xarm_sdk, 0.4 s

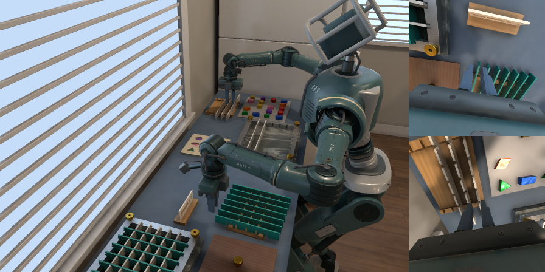R 514 -281 76, -1 0 -100, -100 0 1, 17. L 364 474 80, -1 0 -100, -7 -100 0, 17. Base. Camera 121 1239 799, 28 -81 -51, -95 -32 -1
right.set_servo_cartesian([514.3, -280.6, 75.7, 179.6, 0.1, -89.9])
right.set_gripper_position(134)
left.set_servo_cartesian([363.7, 473.9, 79.6, -179.9, 0.3, -4.3])
left.set_gripper_position(132)
base.move(0.0, 0.0, 0.0)

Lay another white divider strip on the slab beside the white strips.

right.set_servo_cartesian([564.1, -337.2, 64.9, 180.1, -0.1, -89.9])
left.set_servo_cartesian([364.0, 473.7, 79.4, -179.9, 0.3, -4.3])
